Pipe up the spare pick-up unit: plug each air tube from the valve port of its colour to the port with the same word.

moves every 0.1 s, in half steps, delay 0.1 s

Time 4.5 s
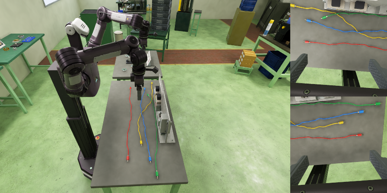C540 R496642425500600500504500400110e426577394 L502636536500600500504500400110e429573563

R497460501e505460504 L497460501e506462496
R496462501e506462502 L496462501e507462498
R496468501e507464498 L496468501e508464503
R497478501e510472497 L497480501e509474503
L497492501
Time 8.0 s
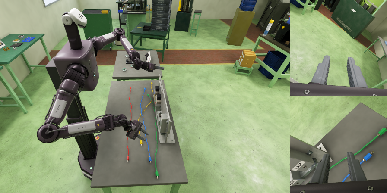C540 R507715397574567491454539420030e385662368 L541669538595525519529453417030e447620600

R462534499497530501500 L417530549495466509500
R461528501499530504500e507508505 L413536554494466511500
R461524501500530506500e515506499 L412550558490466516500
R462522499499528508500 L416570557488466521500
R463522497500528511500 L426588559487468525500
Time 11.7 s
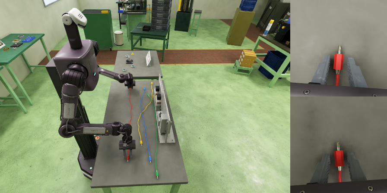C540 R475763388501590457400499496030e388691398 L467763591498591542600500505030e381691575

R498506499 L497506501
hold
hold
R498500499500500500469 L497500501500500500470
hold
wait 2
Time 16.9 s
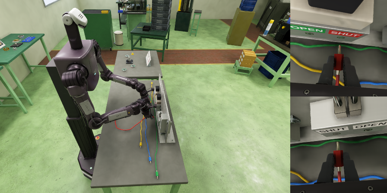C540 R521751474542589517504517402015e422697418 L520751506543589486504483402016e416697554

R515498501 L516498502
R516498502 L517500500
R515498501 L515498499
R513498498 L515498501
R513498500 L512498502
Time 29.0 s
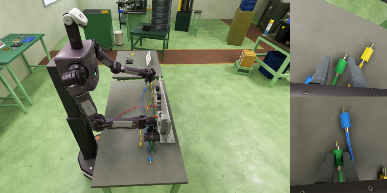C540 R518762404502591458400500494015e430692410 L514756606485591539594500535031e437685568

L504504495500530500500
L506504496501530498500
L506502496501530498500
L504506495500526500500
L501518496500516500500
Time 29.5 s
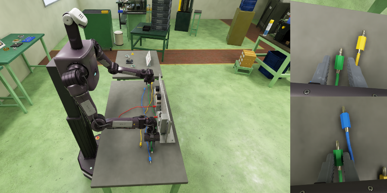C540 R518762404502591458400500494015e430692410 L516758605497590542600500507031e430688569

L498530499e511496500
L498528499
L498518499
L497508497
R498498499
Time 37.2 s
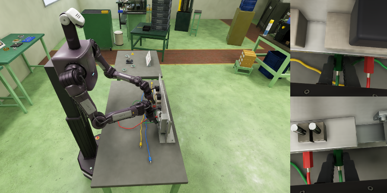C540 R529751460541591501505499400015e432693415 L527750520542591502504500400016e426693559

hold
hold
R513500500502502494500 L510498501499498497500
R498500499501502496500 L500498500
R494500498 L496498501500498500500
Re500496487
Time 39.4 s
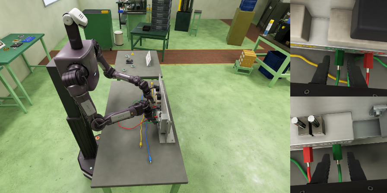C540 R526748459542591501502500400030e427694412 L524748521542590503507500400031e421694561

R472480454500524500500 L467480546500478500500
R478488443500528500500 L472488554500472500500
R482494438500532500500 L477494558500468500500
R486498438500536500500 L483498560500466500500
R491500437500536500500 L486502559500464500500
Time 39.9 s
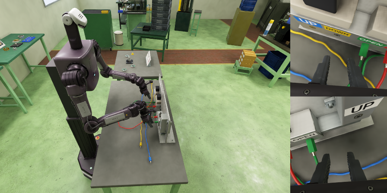C540 R519744446541591491479500402030e418695408 L516743533541590512529500404031e413695566

R491504435498536499500 L487502561500464500500
R492504438498536499500 L487504559500466500500
R492506440500536500500 L487506559500466500500
R492508438500538500500 L489508560500464500500
R492508438500536500500 L489508560502464501500
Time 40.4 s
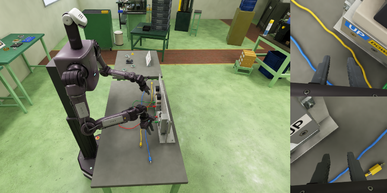C540 R518745428535591477446500416030e415694404 L513745549534591525560500420031e410695570

R494506439500536500500 L490506558502464501500
R494506439498536499500 L489508560500464500500
R494506439498536499500 L489508560500466500500
R492508438500536500500 L488508557500466500500
R492510440500536500500 L488508557501464498500
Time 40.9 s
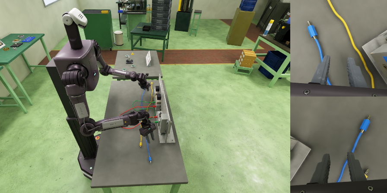C540 R517747411525591466420500440030e416693402 L510747566523591535583500445031e410694572

R493510442500536500500 L488510557500464500500
R494510440500536500500 L489512555500466500500
R492512444498534499500 L489514554500468500500
R493514449498530499500 L489516549502470501500
R494516457500524500500 L490516539500476500500
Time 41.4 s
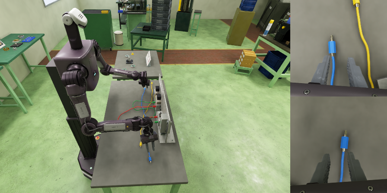C540 R515751394512591460404500471030e419693402 L508751582510591541597500476031e412693572

R496516469500520500500 L494516530500482500500
R495514483500514500500 L494514517500488500500
R498510495501508498500 L495510507501492498500
R498506499 L497504501
hold
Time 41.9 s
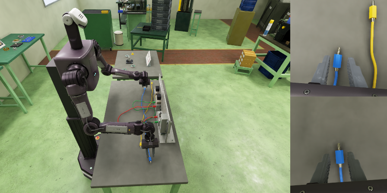C540 R515755387505591458401500488030e422692403 L506755589504591542600500492031e414693571

hold
hold
hold
R496514499 L497516501500506500500
R496528499500498500500 L496532501500510500500
R496530501 L494534498500508500500
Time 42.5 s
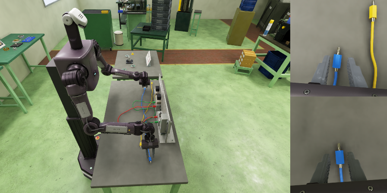C540 R515757386505591458401500488030e422692403 L506757589504591542600500490031e414693571

R497526501 L496526499e508498501
R497520501 L498520499
R498512499 L499512502
R498506499 L498506499
hold
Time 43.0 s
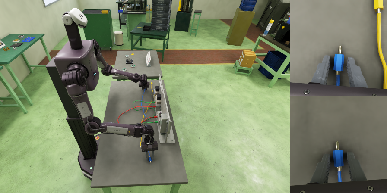C540 R514764386506591458401500487030e423692405 L506764589506591542599500487031e414693571

hold
R497500501500500500470 L498502499500500500470
hold
hold
hold
R499500502500500500500
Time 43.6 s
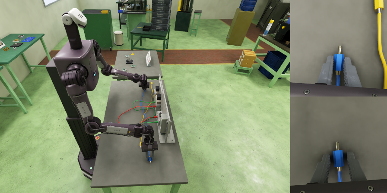C540 R514764386506591458401500487028e423692405 L506764589506590542599500487016e414693571

hold
R500500500
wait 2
R500494500500498500500 L500496500500502500500
R500484500500494500500 L500488500500504500500
R500472500500490500500 L499480497500510500500
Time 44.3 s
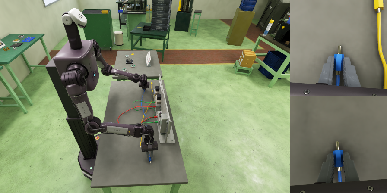C540 R514764387506591458401500486015e423692405 L506764589506590542599500486016e414693571

R497464501500484500500 L498472493500516500500
R497456508500474500500 L497470484500522500500
R499450515500468500500 L500470477500526500500
R501452522500466500500 L502476471500532500500
R503458527500464500500 L505480468500536500500
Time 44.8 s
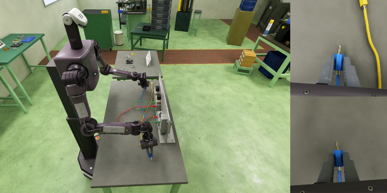C540 R515754389514591460406500467015e417693402 L506757585513590541595500469016e410693573

R502464535500462500500e483500494 L504484465500536500500
R500466540501462498500e484502498 L503488463498536499500
R499472544500464500500 L501490462498536499500
R499478551500464500500 L501490460500536500500
R498484552500462500500 L503494461500536500500
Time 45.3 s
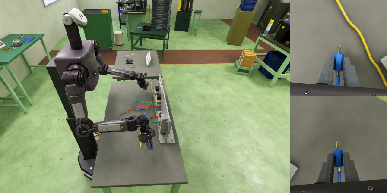C540 R515744398527591467423500436015e411694401 L508753575526591533579500439016e404694574

R498488552500462500500 L503496461500536500500
R500490553500462500500 L502494458500536500500
R500492553500462500500 L502494458500536500500
R500494555502462501500 L504496459498538499500
R500494555502462501500 L506496460498538499500e505500498
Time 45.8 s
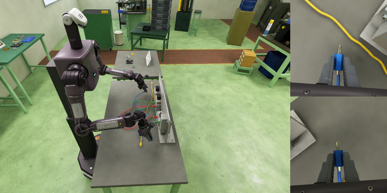C540 R516741413537590479452499412015e408695404 L509752564536590523553500415016e402694573

R502492554500464500500 L510494461500536500500e513500498
R505494553500464500500 L513494462500534500500
R511494553502464501500 L515496463500532500500
R517492548503466499500 L520494469500530500500
R521494537500474500500 L523496478498526499500
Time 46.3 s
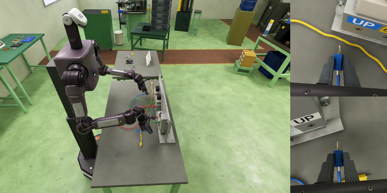C540 R517739428542591494486500401015e409697410 L513751553542590509521500402016e404694572

R525496526500480500500 L524498487498518499500
R521498514500486500500 L517498493500512500500
R513498505500492500500 L510498497500506500500
R504498499 L503498499500502500500
hold
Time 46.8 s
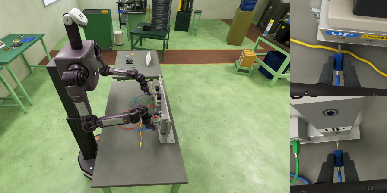C540 R523739435542591502504500400015e416697413 L519751550542591502505500400016e409694570

hold
R497498501
hold
hold
hold
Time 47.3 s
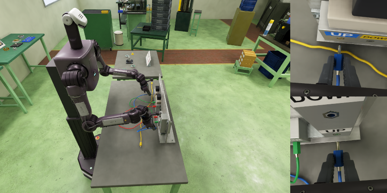C540 R523739435542591502504500400015e416697413 L519751550542591502504500400016e410694570

R498500499
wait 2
R497498501
hold
R502498501 L502498501
R508498501 L508498501
R513498500501500498500 L513498498
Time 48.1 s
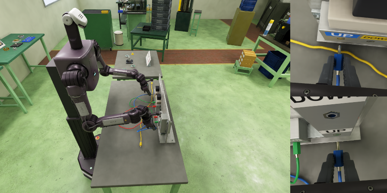C540 R524739435542591502504500400015e417697413 L519751550542591502505500400016e410694570

R513496500 L515498499
R513498498 L513498500
R513498500 L513498500
R511498500 L513498500
R508498501
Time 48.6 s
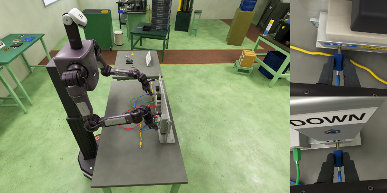C540 R527739435542591502504500400015e420696413 L523750550542591502504500400016e414694569

hold
hold
R515498501 L516498502
R525500501 L527498501501500498500
R527500501 L529500502
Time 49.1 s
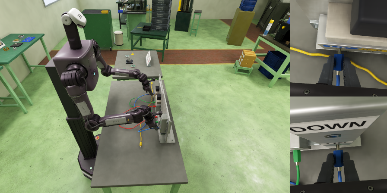C540 R528739435542591502504500400015e422696414 L524750550542591502504500400016e416694569

R525500501499500496500 L527500501499500496500
R527500501500500494500 L529500502
R527500501 L529500502498498493500
R529500502 L530500500
L527500501
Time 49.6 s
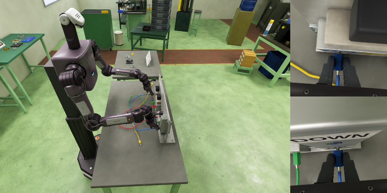C540 R530739435542591501505499400015e424695413 L525750550542591502504500400016e418693568

hold
hold
hold
R508500501501500496500 L510498501499500497500
R497500501503500499500 L498498499500500500500
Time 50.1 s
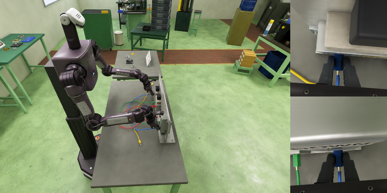C540 R531739435542591501505499400015e425695413 L526751550542591502504500400016e419693568

R496498501 L496498501
hold
hold
R497500501501500498515 L498498499500498500515
hold
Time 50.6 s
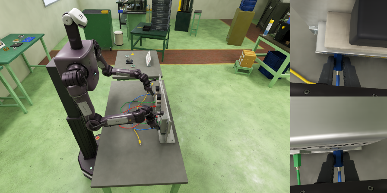C540 R531739435542591502505500400015e423696414 L526750550542591502504500400016e417694569

hold
hold
hold
hold
hold
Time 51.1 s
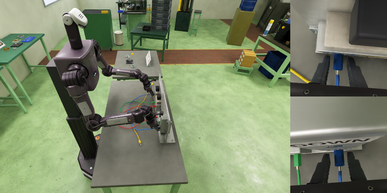C540 R530739435543590502505500400030e422696413 L526750550542591502505500400031e416694568

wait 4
L496498499
hold
hold
hold
R492492499 L493494502
R485486499500502500500 L487488502
R477482498500506500500 L479480505501496498500
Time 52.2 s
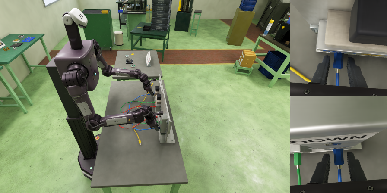C540 R529738435543590502504500400030e422696414 L525750550542591502505500400031e416694568

R470480496500512500500 L474474514501492498500
R462482493500518500500 L476474532500486500500
R458486492500524500500 L481480546498482499500
R459496490500530500500 L491488556500476500500
R462504487500534500500 L499494561500472500500
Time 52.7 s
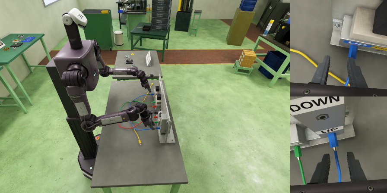C540 R520734433542590495488501401030e414698415 L519744558542590507517500402031e409695569

R467510486499536502500 L504500561500468500500
R469514487499538502500 L505502559500468500500
R469516485500538500500 L507504558500468500500
R469518485500536500500 L509504558500468500500
R471520487500536500500 L509506558500468500500
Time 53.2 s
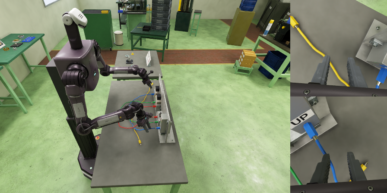C540 R512737430537591481454500411030e409696406 L521745575538591519546500411031e411694570

R472520488500536500500 L509508558502468501500
R473522486500536500500 L510506556502468501500
R473522486500538500500 L508508556500470500500
R472524488500538500500 L508508556501470498500
R474524489498536499500 L510508556501468498500
